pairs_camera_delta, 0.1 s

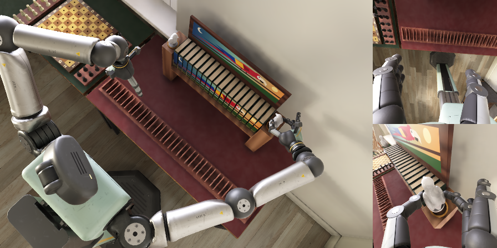R 394 -12 1254, -23 -66 72, 97 -15 17, 33, tips 0 -27 144, 23 89 140, 0 24 146, -23 79 145. L -234 -167 1137, -6 30 95, 74 65 -16, 126, tips 0 76 145, 23 -74 147, 0 -74 147, -23 -74 147. Base. Camera 1552, 6 -30 -95

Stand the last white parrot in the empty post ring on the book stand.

R: position x=+4 y=-2 z=+4 rotation rx=-0.4 ry=+0.0 rz=+0.1 grip=-15 thumb thumb_x=+0 thumb_y=+20 thumb_z=-7 index index_x=+0 index_y=-1 index_z=+1 middle middle_x=+0 middle_y=-31 middle_z=-13 ring ring_x=+0 ring_y=+0 ring_z=+0 | L: position x=+0 y=+1 z=-1 rotation rx=+0.0 ry=+0.1 rz=+0.0 | base forward=+0 left=+0 turn_left=+0.0
